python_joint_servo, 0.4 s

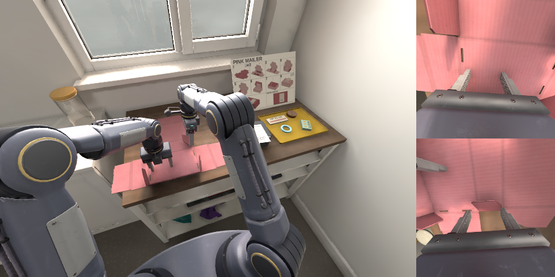R joints -26 53 -27 62 8 78 -83, 568 -101 803, -13 9 -99, 99 -2 -14, 68. L joints -32 41 -11 93 -14 56 30, 469 49 775, 0 0 -100, -3 -100 0, 69. Torso joints 343. Base. Head -18 47. Camera 47 -25 1356, 65 -21 -73, -31 -95 0
right.servo_j([-0.451, 0.930, -0.475, 1.075, 0.138, 1.369, -1.441])
right.gripper.move(0.068)
left.servo_j([-0.553, 0.709, -0.198, 1.620, -0.237, 0.972, 0.516])
left.gripper.move(0.069)
torso.move(0.343)
base.move(0.000, 0.000, 0.000)
head.move(-0.314, 0.819)

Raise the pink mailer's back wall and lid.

right.servo_j([-0.471, 0.967, -0.498, 1.051, 0.088, 1.412, -1.416])
right.gripper.move(0.110)
left.servo_j([-0.550, 0.722, -0.200, 1.624, -0.240, 0.960, 0.515])
left.gripper.move(0.070)
head.move(-0.311, 0.819)
